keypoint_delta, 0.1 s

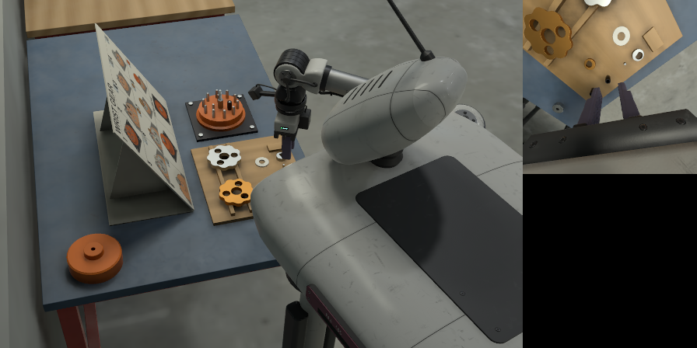R 80 1104 1268, 1 100 1, 23 -1 97, 28. Base. Camera 1208, 1 68 73, 100 -2 0

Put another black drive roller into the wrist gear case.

R507520490500500498500501498
